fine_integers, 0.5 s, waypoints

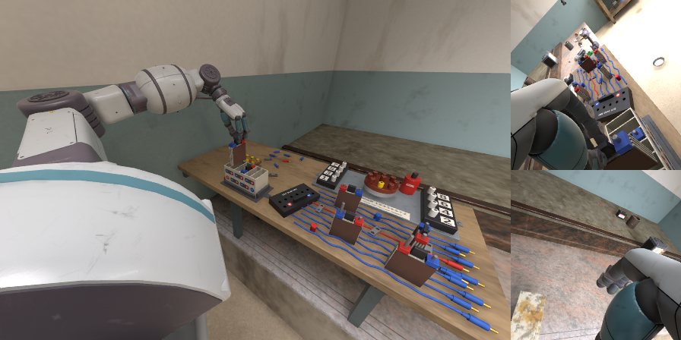R 805 -214 359, 0 0 -100, 100 -1 0, 119, tips 21 -14 152, 30 130 154, 6 130 155. L 364 771 230, 17 3 -99, -55 83 -7, 3, tips 21 -45 153, 34 -69 155, 9 -68 153. Base. Head 70 31. Camera 193 85 494, 29 80 -52, 94 -34 0
80492,-21438,35901,-22298,-22110,-9,11900,2129,-1356,15192,2994,12957,15361,574,13025,15452,36439,77145,23003,-8568,28453,-310,267,2081,-4524,15267,3369,-6895,15487,890,-6767,15288,0,0,0,12221,5439

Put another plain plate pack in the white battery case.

80469,-21496,35906,-22298,-22109,-15,11900,2125,-1353,15192,2996,12954,15362,572,13023,15453,36377,77127,20827,-8567,28461,-304,0,2483,-6924,14267,3053,-5370,14871,790,-5765,14887,3,2,-1,12213,5443
